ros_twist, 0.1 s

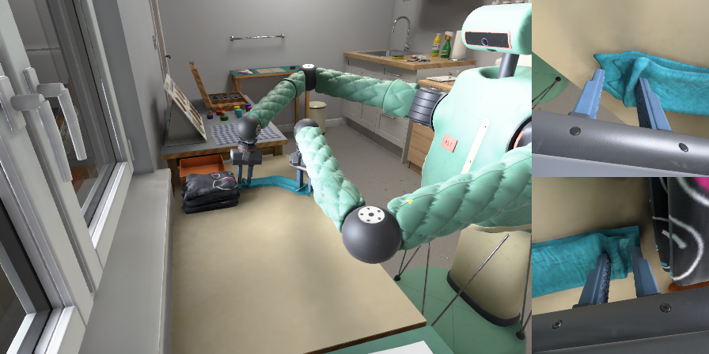R 774 -344 24, 14 0 -99, 99 2 14, 25. L 568 -226 23, 0 0 -100, 55 -83 0, 36. Base. Camera 936 738 577, -20 -87 -45, -97 24 -4

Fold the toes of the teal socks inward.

right_twist: {linear: {x: -0.005, y: -0.003, z: 0.017}, angular: {x: 0.00, y: 0.00, z: 0.00}}
right_gripper: {position: 0.025}
left_twist: {linear: {x: 0.000, y: 0.002, z: 0.016}, angular: {x: 0.00, y: 0.00, z: 0.00}}
left_gripper: {position: 0.036}
cmd_vel: {linear: {x: 0.000, y: 0.000}, angular: {z: 0.00}}
